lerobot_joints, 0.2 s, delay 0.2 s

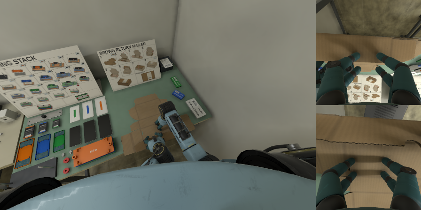R joints 0 -8 -19 88 -8 -91 -88, 382 -84 867, 0 0 -100, -29 96 0, 58, tips 18 -37 131, 19 37 131, -19 37 131, -19 -37 131. L joints -18 1 -57 100 -49 -80 -14, 290 0 909, 56 17 -81, -29 96 0, 35, tips 19 25 131, 19 -26 131, -19 -25 131, -19 26 131. Torso joints 894. Base. Head -7 59. Camera 116 -7 1579, 51 -6 -86, -12 -99 0
{"right_j1.pos": 0.0, "right_j2.pos": -8.4, "right_j3.pos": -18.8, "right_j4.pos": 87.6, "right_j5.pos": -7.9, "right_j6.pos": -90.6, "right_j7.pos": -88.2, "right_grip.pos": 52, "right_thumb_x.pos": 18.4, "right_thumb_y.pos": -36.7, "right_thumb_z.pos": 131.3, "right_index_x.pos": 18.6, "right_index_y.pos": 37.4, "right_index_z.pos": 131.3, "right_middle_x.pos": -18.6, "right_middle_y.pos": 37.2, "right_middle_z.pos": 131.0, "right_ring_x.pos": -18.6, "right_ring_y.pos": -36.7, "right_ring_z.pos": 131.0, "left_j1.pos": -17.7, "left_j2.pos": 1.1, "left_j3.pos": -56.9, "left_j4.pos": 100.4, "left_j5.pos": -49.0, "left_j6.pos": -79.6, "left_j7.pos": -13.7, "left_grip.pos": 31, "left_thumb_x.pos": 18.6, "left_thumb_y.pos": 25.4, "left_thumb_z.pos": 131.3, "left_index_x.pos": 18.6, "left_index_y.pos": -25.7, "left_index_z.pos": 131.4, "left_middle_x.pos": -18.6, "left_middle_y.pos": -25.3, "left_middle_z.pos": 131.0, "left_ring_x.pos": -18.6, "left_ring_y.pos": 25.6, "left_ring_z.pos": 131.0, "t1.pos": 894.4, "forward.pos": 0.0, "left.pos": 0.0, "turn_left.pos": 0.0, "pan.pos": -6.8, "tilt.pos": 59.0}

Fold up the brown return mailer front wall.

{"right_j1.pos": -0.3, "right_j2.pos": -8.2, "right_j3.pos": -18.7, "right_j4.pos": 87.0, "right_j5.pos": -7.8, "right_j6.pos": -89.3, "right_j7.pos": -88.3, "right_grip.pos": 52, "right_thumb_x.pos": 18.6, "right_thumb_y.pos": -36.7, "right_thumb_z.pos": 130.9, "right_index_x.pos": 18.6, "right_index_y.pos": 37.8, "right_index_z.pos": 131.2, "right_middle_x.pos": -18.6, "right_middle_y.pos": 37.5, "right_middle_z.pos": 131.2, "right_ring_x.pos": -18.6, "right_ring_y.pos": -37.4, "right_ring_z.pos": 131.0, "left_j1.pos": -23.0, "left_j2.pos": 6.8, "left_j3.pos": -57.3, "left_j4.pos": 114.5, "left_j5.pos": -45.2, "left_j6.pos": -82.9, "left_j7.pos": -19.9, "left_grip.pos": 100, "left_thumb_x.pos": 18.6, "left_thumb_y.pos": 64.1, "left_thumb_z.pos": 131.4, "left_index_x.pos": 18.6, "left_index_y.pos": -81.7, "left_index_z.pos": 122.6, "left_middle_x.pos": -18.6, "left_middle_y.pos": -64.4, "left_middle_z.pos": 131.2, "left_ring_x.pos": -18.6, "left_ring_y.pos": 64.6, "left_ring_z.pos": 131.1, "t1.pos": 893.8, "forward.pos": -0.1, "left.pos": 0.1, "turn_left.pos": 0.0, "pan.pos": -6.8, "tilt.pos": 59.0}
